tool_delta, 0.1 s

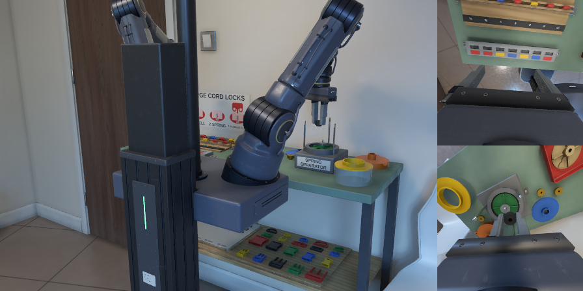R 346 279 1442, 0 100 0, -56 -1 83, 26. L -210 245 1686, 0 100 0, 81 0 -58, 110. Base. Camera 442, 0 24 97, 100 2 0

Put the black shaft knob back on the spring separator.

R497485529500500458490 L500500500500500500500 B500500500
